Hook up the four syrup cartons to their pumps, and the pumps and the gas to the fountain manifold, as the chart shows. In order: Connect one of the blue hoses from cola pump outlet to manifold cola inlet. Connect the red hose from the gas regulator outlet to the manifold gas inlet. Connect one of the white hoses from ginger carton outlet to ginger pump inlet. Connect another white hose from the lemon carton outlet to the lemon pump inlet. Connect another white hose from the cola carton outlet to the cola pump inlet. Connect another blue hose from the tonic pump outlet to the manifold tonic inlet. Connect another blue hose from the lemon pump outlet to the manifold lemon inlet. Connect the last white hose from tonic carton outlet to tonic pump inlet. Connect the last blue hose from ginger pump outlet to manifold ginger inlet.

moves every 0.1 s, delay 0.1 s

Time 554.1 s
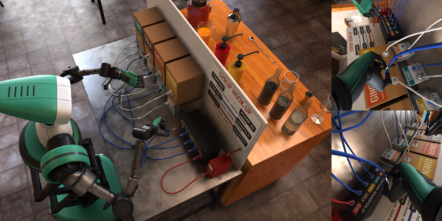C556 R507805423580559506474526593002t518534607i518559608m506545562r490543556l478542550e455808330 L471791495562555556433499574003t518465607i519441608m507454562r490457556l478459551e364807520

R496516523499491502500 L513503480499508499500
R498505508500496501500 L504500493
Rt503521487i505480486 Lt503479487i504519487
Rt502517490i504484489m500500499r500501499 Lt502484490i502515490r500499499l500499499
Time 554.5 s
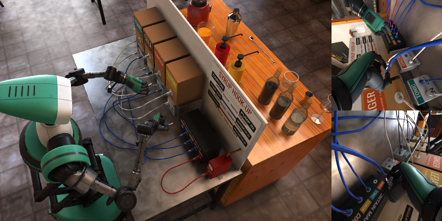C556 R505812434577562515461528588002t518534607i518559608m506545562r490543556l478542550e456811337 L478793485568555548442500582003t518465607i519441608m507454562r490457556l478459551e371809518

Rt501512493i503488492 Lt502488494i502512493m500500499
R501500499t501511494i502489493 Lt502490495i502510494
R501500499 L500500501t501490495
R502500499i500489494m500500501 Lm500500501l501500501
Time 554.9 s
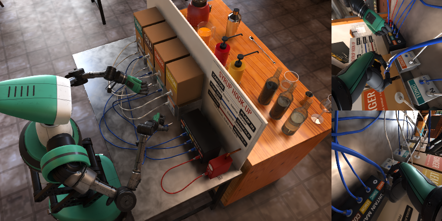C556 R505812434577562515461528588002t517534606i521558608m506545562r490544555l478542550e456811336 L477793485568555548442500582003t518465607i519441608m507454561r490456555l478458550e371809518

hold
hold
hold
hold
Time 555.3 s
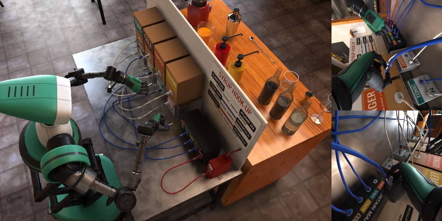C556 R506812434577562515461528588003t517534606i520558608m506545562r490544555l478542550e456811336 L477793486568555548442500582003t518465607i520441608m507454562r490456555l478458551e370809518

L500499500
R500502500
R504515504500502500500
R509530509500503501500 L500500500
